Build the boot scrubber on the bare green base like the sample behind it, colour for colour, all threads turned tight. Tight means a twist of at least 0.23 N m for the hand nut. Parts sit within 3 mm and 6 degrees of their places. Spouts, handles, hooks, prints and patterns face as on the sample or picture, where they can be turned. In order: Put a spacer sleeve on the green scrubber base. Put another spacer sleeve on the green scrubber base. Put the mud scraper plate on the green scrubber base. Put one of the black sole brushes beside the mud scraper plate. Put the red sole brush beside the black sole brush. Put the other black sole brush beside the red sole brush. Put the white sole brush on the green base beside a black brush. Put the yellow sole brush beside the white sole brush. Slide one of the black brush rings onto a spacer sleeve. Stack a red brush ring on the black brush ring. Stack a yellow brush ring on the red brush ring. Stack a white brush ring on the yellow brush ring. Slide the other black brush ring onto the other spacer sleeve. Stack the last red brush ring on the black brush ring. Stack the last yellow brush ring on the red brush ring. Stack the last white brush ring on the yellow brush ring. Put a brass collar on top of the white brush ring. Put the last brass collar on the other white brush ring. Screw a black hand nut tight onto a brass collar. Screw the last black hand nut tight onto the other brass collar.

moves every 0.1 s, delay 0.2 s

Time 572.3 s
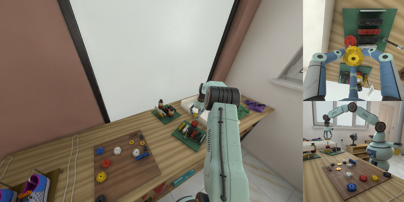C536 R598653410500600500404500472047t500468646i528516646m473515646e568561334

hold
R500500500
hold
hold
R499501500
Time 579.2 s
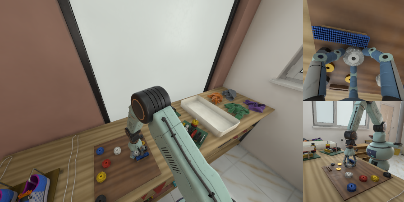C536 R472691350500600500401500489050t500467647i529517647m471517647e499554317

R500498500
R501489500
R505478502i488494496
R518471509500499500500
R532470516
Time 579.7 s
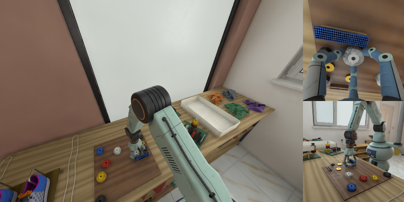C536 R472689350500600500401500489047t500468646i528516646m473516646e500552316

R542473520499499500500
R546480522499498500500
R548485523500498500500
R548488523500498500500
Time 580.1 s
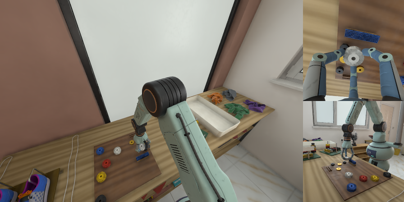C536 R484677356500600500401500488047t500468646i528516646m473516646e511543314

R550489523500498499500
R550489524500498499500
R550489524
R549489524500498500500
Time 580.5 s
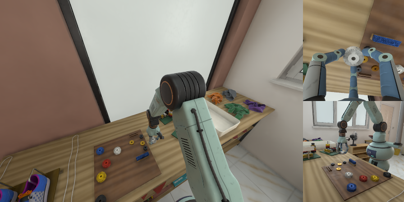C536 R506671366499600500401499485047t500468646i528516646m473516646e523540316

R548489523
R550489524501498499500
R549490523501498499500
R550489524500498499500
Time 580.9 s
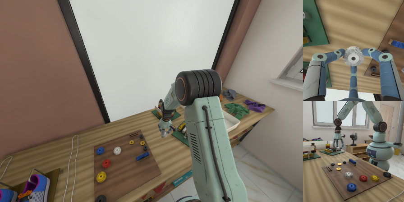C536 R527666377499600499402499482047t500468646i528516646m473516646e535540319

R549489524500498500500
R549490524500498500500
R549490523500498499500
R550489523500498499500
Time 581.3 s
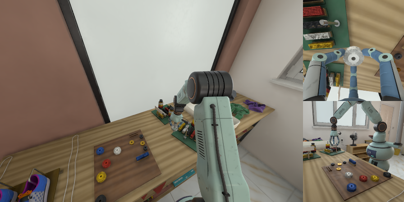C536 R549661387499600500402499479047t500468646i528516646m473516646e545542322

R549489523
R549490524501498500500
R549490524
R549491523500498499500
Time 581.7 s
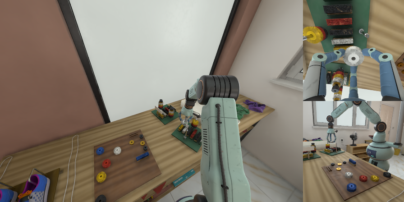C536 R571656397500600499403499476047t500468646i528516646m473516646e555547327

R548494523500498499500
R544498521
R529507514501499500500
R512513506
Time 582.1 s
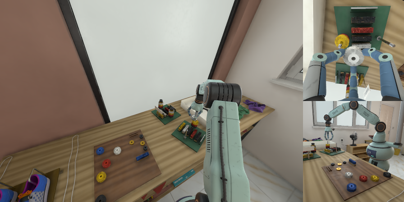C536 R592652407500600499404500473047t500468646i528516646m473516646e566557332

R502510502
R500503500
R500500500
hold
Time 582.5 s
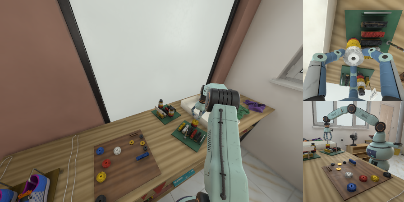C536 R600656411500600500404500472047t500468646i528516646m473516646e571564335

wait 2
R499501500
R499502500
R500505499
R500509499
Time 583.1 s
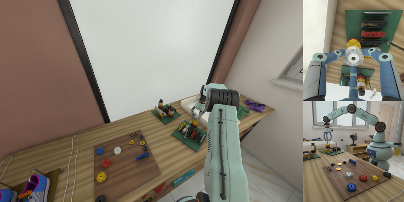C536 R600656411500600500404500472047t500468646i528516646m473516646e571564335

R500516500
R500521500
R500522500
R500518500
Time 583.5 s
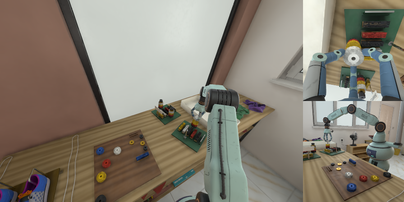C536 R600660411500600500404500472047t500468646i528516646m473516646e571566336

R500510500
hold
hold
Rt500506498i491495497m508495497
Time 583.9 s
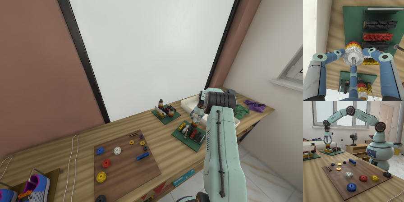C536 R600668411500600500404500472047t500468646i528516646m473516646e572569337

Rt500502499i497498499m503498499
R500499500t500499500i501501500m499501500
R500497500t500497500i503502500m497502500
R499488500t500497500i503502500m497502500
R498476499
R491465493m498501500
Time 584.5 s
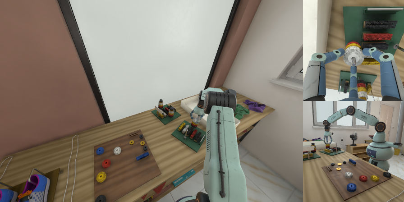C536 R600667411500600500404500472052t500466646i530517647m471517646e572569337

R482460486500501500500t500499500
R470468478500502500500i501500500
R462481471499502500500
R457492468499503500500
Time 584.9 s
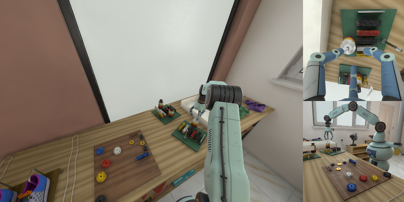C536 R594652407500600501404500473056t500464646i531518647m469518646e568558332

R455500467499503500500t500499500
R456505467499502500500
R455507466499502500500
R455508466500503501500
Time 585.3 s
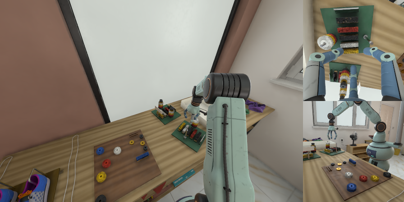C536 R576650393501600500403501477057t500463646i532518647m469518646e558543323

R456508467500503501500
R456508467499503500500
R457508467499502500500
R456508467500502501500
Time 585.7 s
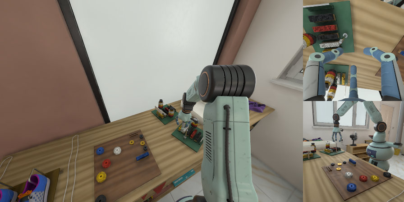C536 R556653378500600501402501481058t500463646i532518647m469518646e548535314

R456508467500503501500
R457508468499503500500
R456508467499502500500
R456508467500502501500
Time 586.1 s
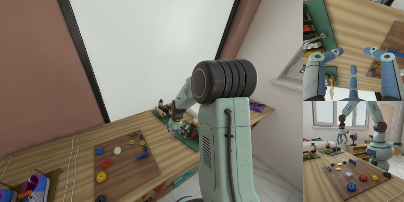C536 R537657364500600501401500485058t500463646i532518647m469518646e540530307

R456508466500503501500
R457508467499503500500
R456508467499502500500
R456508467500502501500
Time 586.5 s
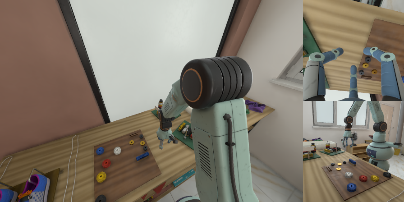C536 R518660349501600501401501489058t500463646i532518647m469518646e532527301

R456508468500503501500
R456509467499503501500
R456509467499503501500
R456509467500502500500
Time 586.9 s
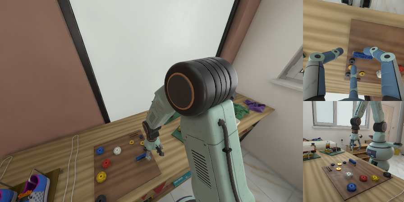C536 R499664335501600501400501493058t500463646i532518647m469518646e523527297

R456508468500502500500
R455508467499503501500
R455509467499503501500
R455509467500502501500
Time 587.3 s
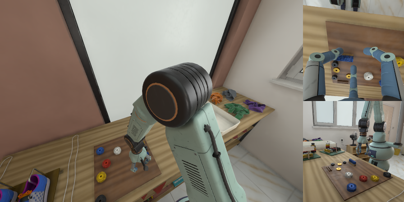C536 R479668320501600500400501497058t500463646i532518647m469518646e512529293

R456509467500502501500
R455509467500503501500
R455509467499503500500
R456508468499502500500
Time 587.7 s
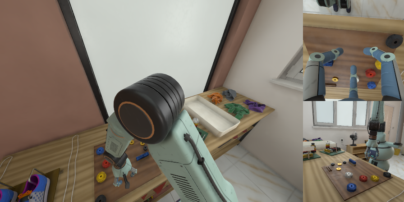C536 R460672305500600501400500501058t500463646i532518647m469518646e500533288

R456509469500502501500
R457510469500503501500
R462511472
R474513481499501501500
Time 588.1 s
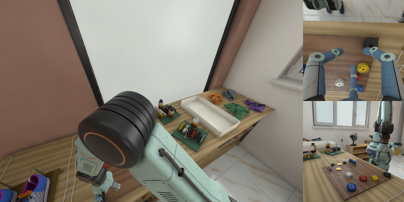C536 R441675291501600501400501505058t500463646i532518647m469518646e487539281

R487513490
R495508497
hold
hold
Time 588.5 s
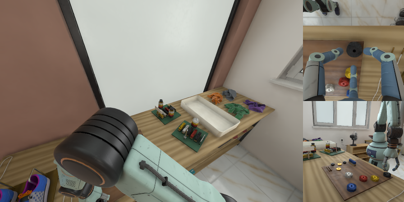C536 R431680284500600500400501506058t500463646i532518647m469518646e479546277

hold
hold
R500511500
R500522500t500503500i497499500m502499500
R500524500i495498499m504498499
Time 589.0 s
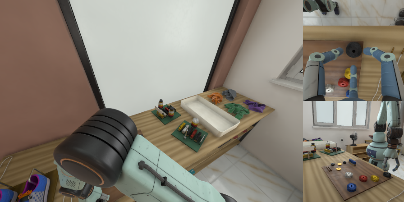C536 R431681284500600500400500506058t500463646i532518647m469518646e478546277

R500520500t500504500i496498500m503498500
R500512500t500504500i496498500m503498500
R500505500t500504501i501500501m499501501
Rt500501500i498499500m502499500
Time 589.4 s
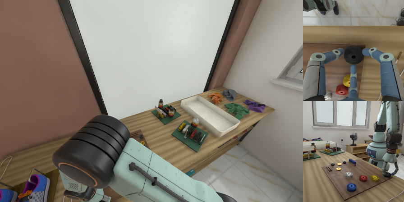C536 R431690284500600500400500506051t500466646i529517646m471517646e474552278

Rt500504499i493495498m507496498
R500501500t500507497i487492495m512492496
Rt500509497i487493495m512492496
R501499500m512493496
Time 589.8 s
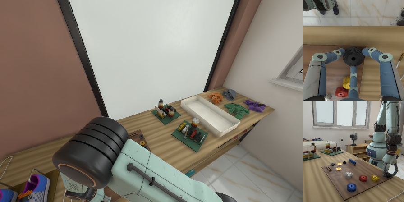C536 R431691284500600500400500506049t500468647i528516647m472517646e473553279

R502490501m512494496
R506481505i489494496
R518476514
R530476523
R538479528
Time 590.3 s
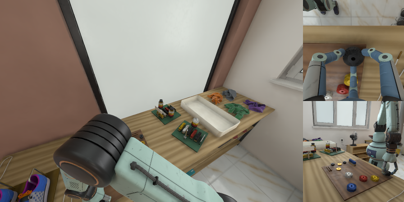C536 R432687285500600500400500506047t500468646i527516646m472516646e476550279

R541483530
R541487531
R541488531
R542488531
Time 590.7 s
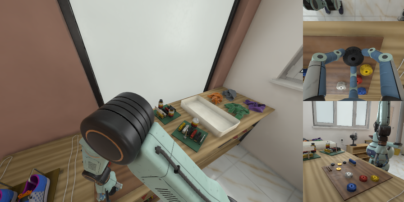C536 R447678296499600500400499506047t500468646i527516646m472516646e488540284

R542488531
R541489530
R542489531
R542488532
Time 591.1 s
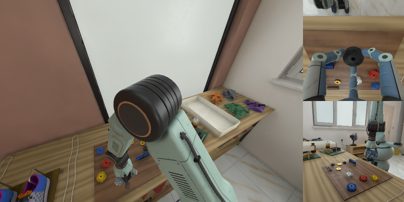C536 R465673310499600500400499506047t500468646i527516646m472516646e501534290

R542488532
R542489531
R541489531
R541488531
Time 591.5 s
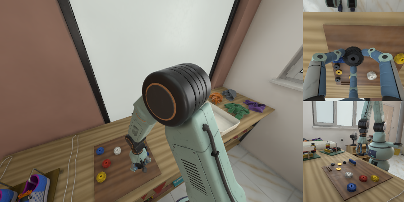C536 R484668323500600500400500506047t500468646i527516646m472516646e514529294

R542488532500501500500
R541489532
R541489533
R541489532
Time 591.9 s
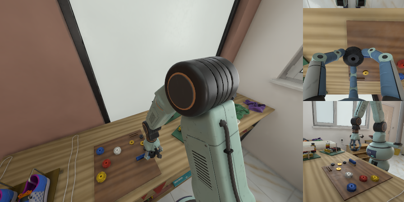C536 R503663337499600500400499507047t500468646i527516646m472516646e524527297

R542489531i488495496m512495496
R542488532
R542488533
R542489533
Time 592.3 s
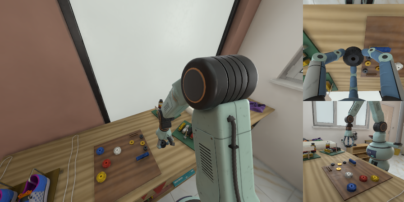C536 R521658350499600499400499507047t500468646i527516646m472516646e533526300

R541489532
R541489531
R542489531
R542490532
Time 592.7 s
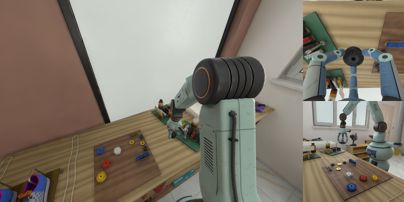C536 R539653364500600499400500507047t500468646i527516646m472516646e540528304

R541491532
R541494531
R537498527
R523506517
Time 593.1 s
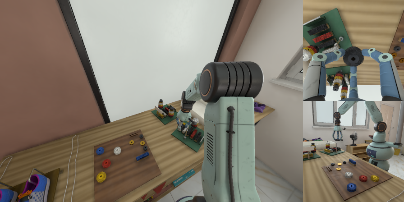C536 R558648378500600500400500507047t500468646i527516646m472516646e548532311

R509513507
R501510501
hold
hold
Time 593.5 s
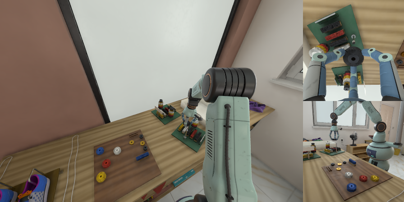C536 R569650386500600499400500507047t500468646i527516646m472516646e553538317

hold
hold
R502505493
R505510486
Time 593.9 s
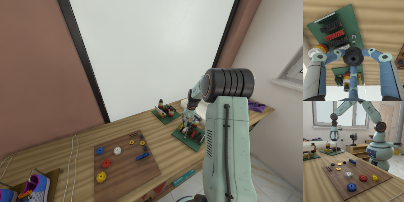C536 R569651386500600500400500507047t500468646i527516646m472516646e553538318

R506512486
R505511489
R502507494
hold
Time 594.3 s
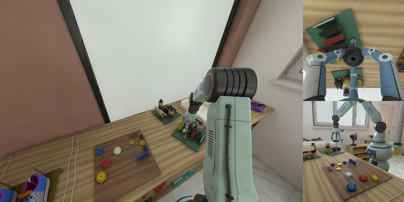C536 R571655381500600500400500507047t500468646i527516646m472516646e554537317

hold
R500500500
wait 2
R500501500
R500503500
R500506500
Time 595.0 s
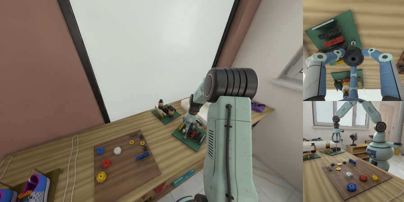C536 R571656380500600500400500507047t500468646i527516646m472516646e554537317

R500511500
R500520500
R500530500
R500539500
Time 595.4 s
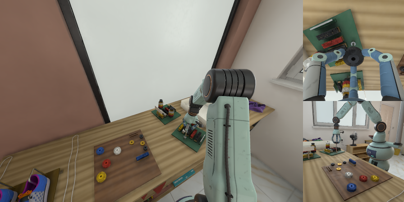C536 R571660380500600500400500507047t500468646i527516646m472516646e554539318

R500547500
R500539500
R500526499
R500513499
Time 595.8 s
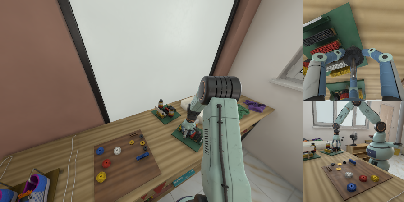C536 R571678380500600499400500507047t500468646i527516646m472516646e556547326

hold
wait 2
R500499500t500504499i494498498m507497498
Rt500499500i499500500m501500500
R500498500t500498500i502501500m498501500
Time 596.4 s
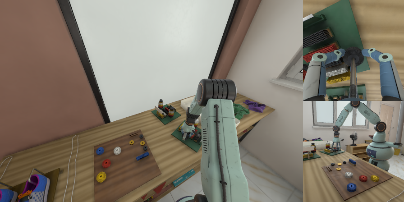C536 R571682380500600500400500507047t500468646i527516646m472516646e557551330

R500496500t500497500i503501500m497502500
R500488500i502501500m498501500
R500478500
R498465499t500499500i502501500
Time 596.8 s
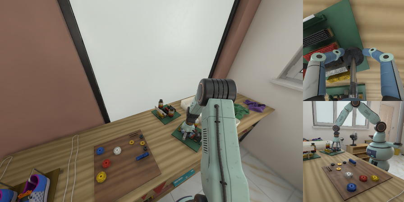C536 R571681380500600500400500507053t500466646i529517646m470518646e557551329

R494455498t500499500m499500500
R485453496t500498500
R476456493
R464467488
